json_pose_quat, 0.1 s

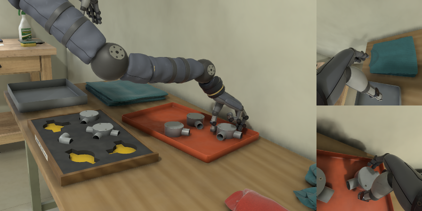R 497 -692 35, 0 0 -100, 64 -77 0, 77, tips 15 1 125, 24 93 126, 6 93 125, -10 40 66, -22 39 59. L 541 -96 337, 0 0 -100, -100 0 0, 96, tips 15 12 123, 21 -106 124, 4 -106 125, -13 -107 122, -28 -104 102. Base. Camera -498 -926 433, 85 42 -32, 45 -89 4
{"right": {"position": [0.497, -0.692, 0.035], "rotation": [0.001, 0.941, 0.339, 0.000], "gripper": 0.077, "thumb": [0.015, 0.001, 0.125], "index": [0.024, 0.093, 0.126], "middle": [0.006, 0.093, 0.125], "ring": [-0.010, 0.040, 0.066], "little": [-0.022, 0.039, 0.059]}, "left": {"position": [0.541, -0.096, 0.337], "rotation": [0.000, -0.707, 0.707, 0.001], "gripper": 0.096, "thumb": [0.015, 0.012, 0.123], "index": [0.021, -0.106, 0.124], "middle": [0.004, -0.106, 0.125], "ring": [-0.013, -0.107, 0.122], "little": [-0.028, -0.104, 0.102]}, "base": [0.000, 0.000, 0.000]}

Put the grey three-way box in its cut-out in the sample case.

{"right": {"position": [0.496, -0.693, 0.034], "gripper": 0.062, "thumb": [0.015, 0.010, 0.125], "index": [0.024, 0.084, 0.126], "middle": [0.006, 0.083, 0.125]}, "left": {"position": [0.541, -0.095, 0.337]}}
